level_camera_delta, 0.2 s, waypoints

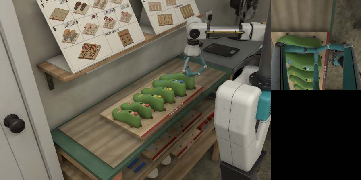R 265 698 1224, 0 100 1, 31 1 -95, 0, tips 0 -3 166, 5 4 167, -5 4 166. Base. Camera 785, -3 53 85, 100 5 0

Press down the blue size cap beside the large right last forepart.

R501506498499500499501t500510496i488492493m511493494 B500500500
